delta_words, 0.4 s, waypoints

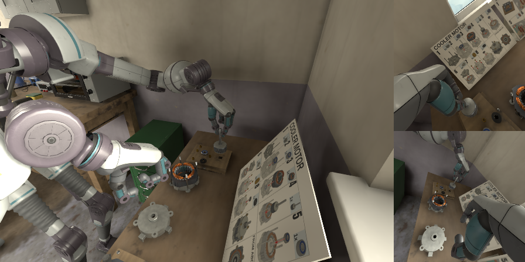R -137 339 304, 0 100 0, 79 0 62, 21, tips 24 29 134, 25 87 136, 8 54 93. L 81 379 630, 0 100 0, -83 0 56, 0, tips 20 -45 153, 24 -70 155, 9 -55 79. Base. Camera 535, -2 51 86, 100 4 0

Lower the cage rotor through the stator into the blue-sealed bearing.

R left 1 open 1t500499500i500500499m500500500 L left 120 up 41 near 91 cw 11t506477492i504524490m500500500 B500500500
